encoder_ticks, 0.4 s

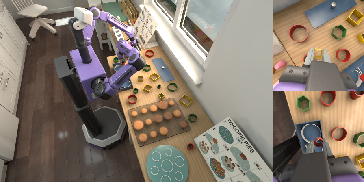R joints 122 4 72 103 -42 -71 26, 362 118 961, 2 18 -98, 99 -14 0, 29. L joints 148 21 10 102 13 -35 -51, 572 195 962, 31 -39 -87, -77 -63 1, 29. Torso joints 702. Base. Camera -15 -883 1928, 28 53 -80, 89 -46 0
3437,2092,2868,3215,1571,1243,2348,29,3733,2284,2160,3213,2196,1654,1467,29,702,0,0,2048

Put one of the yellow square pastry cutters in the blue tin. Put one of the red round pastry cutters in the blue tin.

3446,2060,2869,3218,1565,1264,2378,16,3734,2284,2159,3215,2196,1654,1467,17,702,0,0,2048
